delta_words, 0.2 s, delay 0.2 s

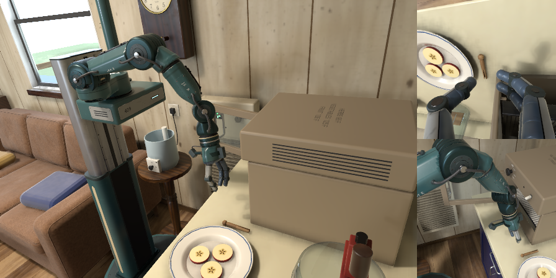R -18 497 694, 11 95 -28, 56 17 81, 26, tips 0 -21 122, 10 20 123, -10 20 123. Camera 1526, -4 44 90, 100 10 0

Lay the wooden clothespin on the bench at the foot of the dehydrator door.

R right 21 down 60 near 44 tipnear 1 ccw 2 close 1t500500500i500500500m500500500
